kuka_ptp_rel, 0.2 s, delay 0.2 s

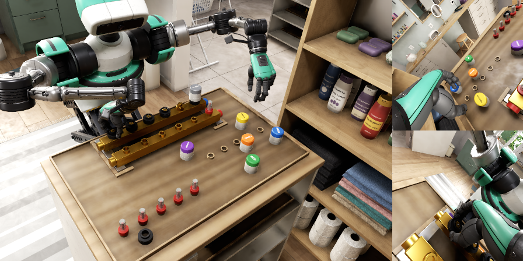R joints 130 40 -103 103 136 -114 -130, 404 -155 940, 1 0 -100, -96 -29 -1, 34, tips 15 23 124, 24 71 125, 6 72 125, -10 40 65, -21 40 58. L joints 135 70 -95 98 97 -74 11, 575 307 1023, 0 -1 -100, -94 33 0, 47, tips 15 -16 124, 24 -78 125, 6 -78 125, -10 -40 66, -21 -39 59. Torso joints 130. Base. Camera 1216 -487 1707, -57 49 -66, 60 80 6

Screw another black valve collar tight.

R: PTP_REL {A1 1.98, A2 6.28, A3 -2.10, A4 2.52, A5 2.84, A6 9.25, A7 14.98}
R: GRIP(17.5)
R: SET_thumb({thumb_x 0.4, thumb_y 4.3, thumb_z -0.9})
R: SET_index({index_x -0.1, index_y -3.0, index_z -0.1})
R: SET_middle({middle_x 0.0, middle_y -2.3, middle_z -0.2})
R: SET_ring({ring_x 0.0, ring_y 0.0, ring_z -1.2})
R: SET_little({little_x -0.4, little_y 0.1, little_z -1.2})
L: PTP_REL {A1 -0.01, A2 -0.03, A3 0.00, A4 -0.08, A5 0.02, A6 0.01, A7 -0.05}
L: GRIP(47.5)
